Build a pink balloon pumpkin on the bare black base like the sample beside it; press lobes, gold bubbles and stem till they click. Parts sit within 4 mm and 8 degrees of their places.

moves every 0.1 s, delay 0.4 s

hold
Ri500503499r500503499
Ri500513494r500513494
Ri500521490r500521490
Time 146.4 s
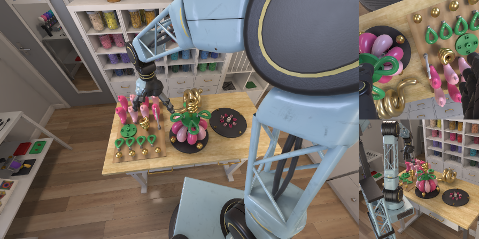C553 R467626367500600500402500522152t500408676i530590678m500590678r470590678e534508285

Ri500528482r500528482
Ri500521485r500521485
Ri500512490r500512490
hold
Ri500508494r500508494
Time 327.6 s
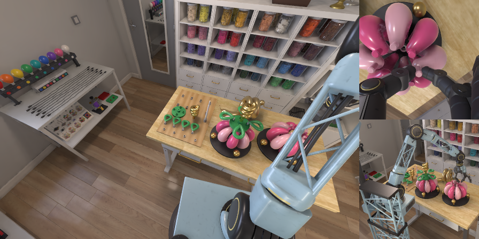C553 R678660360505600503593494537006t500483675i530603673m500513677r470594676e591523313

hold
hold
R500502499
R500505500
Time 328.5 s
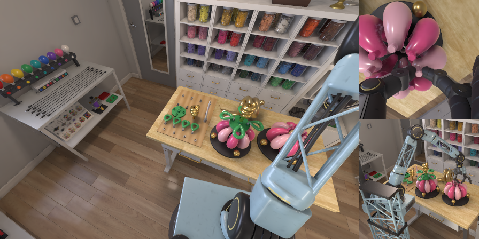C553 R678663360506600503593493537006t500484675i530603673m500513677r470594676e592524314

R499517500
Re502508509
hold
hold
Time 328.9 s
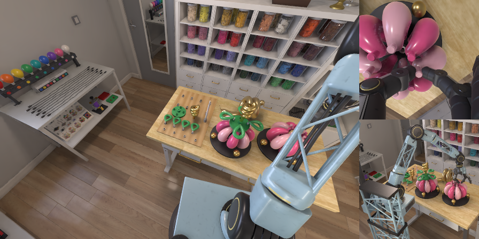C553 R678663360506600504593493537006t500484674i530603673m500513676r470594676e593524315

hold
R500511500t500512496i500504498m500479492
R500507500t500504499i500501499m500492498
R500503500t500499500i500501500m500499500
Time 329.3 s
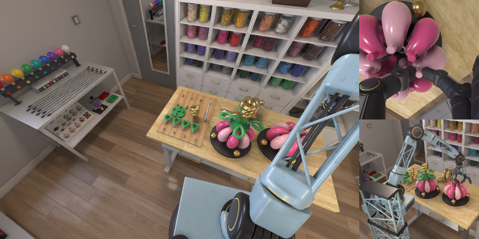C553 R678663360507600504593492537006t500484674i530603673m500513676r470594676e592525316

R500500500i500499501m500501500
R500500500t500499500
Rm500500499
Rt500497500i500502499m500503500r500504498
Rt500496500m500504500
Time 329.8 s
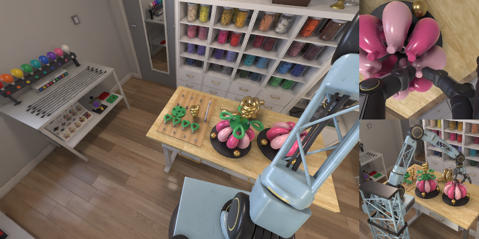C553 R678663360506600503593493537009t500482674i530604673m500514676r470594676e592524315

R500499500
R500495500i500507495r500510495
R500489500t500498501i500508494m500503501r500518490
R498482500t500498501i500514489r500517490
R496476501t500498501m500503501r500514491
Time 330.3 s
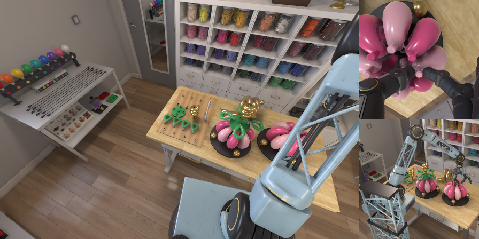C553 R678663360506600503593494537014t500480674i530605672m500517676r470597675e592525315

R487468505500501500500t500498501i500511492m500502501r500511491
R476461509500503500500t500499501i500512490m500501501r500510492
R463457513499504499500t500501500i500509493m500497500r500505496
R454459516499505499500t500500501i500506495m500499500r500503497
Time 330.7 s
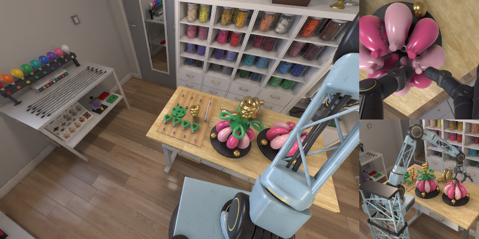C553 R677658360506600503593494537020t500477675i530611668m500521677r470614665e589522312

R446466520500505500500
R443473521500506500500r500501499
R440480522499507500500
R438486523499508500500m500501500
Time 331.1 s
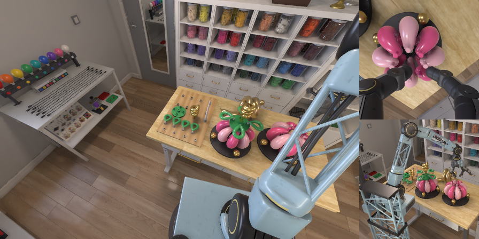C553 R666641364507600503594493533022t500476676i530623658m500521678r470624657e576514304

R437490524500508500500t500500499
R438492523500508499500
R438494524500508499500
R438497525500507500500
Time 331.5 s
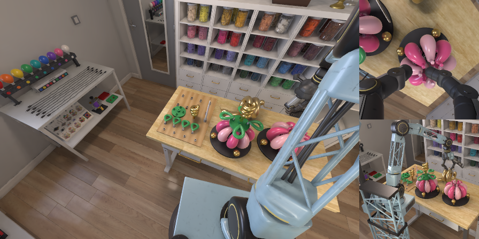C553 R642631373508600502597492523022t500476676i530625657m500521678r470625656e564509295

R438503525500506500500e479502505
R439508524500504500500
R438513523500503500500
R438516522500503500500
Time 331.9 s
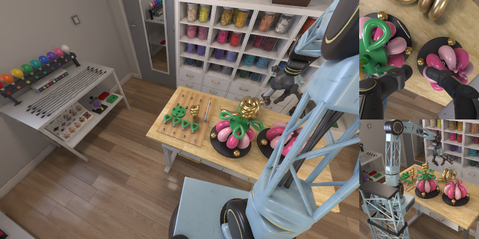C553 R619628381510599502599490513022t500476676i530625657m500522678r470625656e557508292

R440519522
R440520522500502501500
R440522521500502501500
R442522520
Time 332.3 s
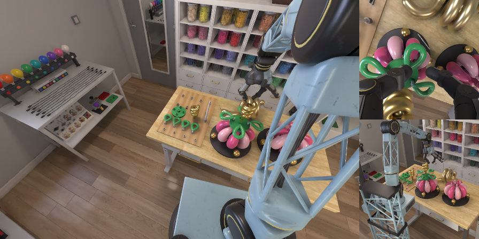C553 R593630391511599501599489506022t500476675i530625657m500522678r470625657e549509294

R449522518501501500500
R458520514
R472516509500501501500
R484511505
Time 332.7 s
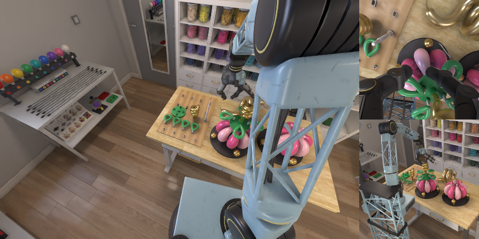C553 R568639400511599500599489502023t500476675i530625657m500522678r470625657e539513301

R494506502
hold
hold
R501500500
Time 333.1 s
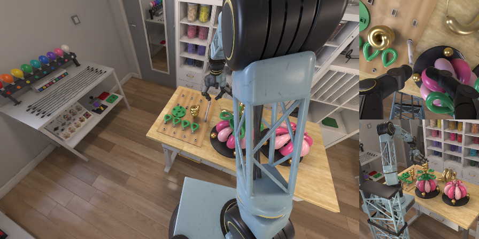C553 R550647406511599500599489501023t500476675i530625657m500522678r470625657e531518308

hold
hold
R500507500
R499514500t500501500m500499500
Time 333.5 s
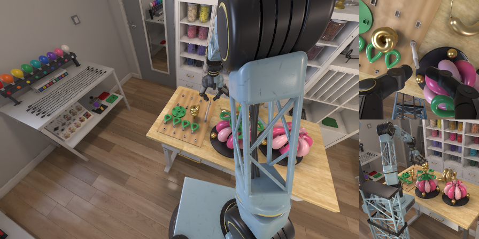C553 R548649406511599500599489501023t500476675i530625657m500522678r470625657e530518309

R499519500t500504500m500496500
R499517500
R500511500501500500500t500504500m500496500
Rt500504500m500496500
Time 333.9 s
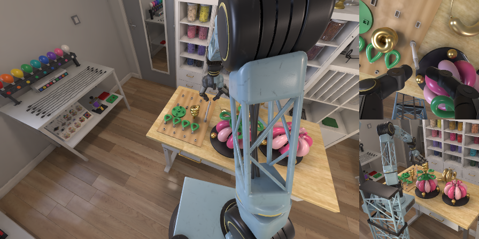C553 R548651407511599500599489501023t500476675i530625657m500522678r470625657e530519311

Rt500504500m500496500
Rt500504500m500496500
Rt500504500m500495500
Rt500504500
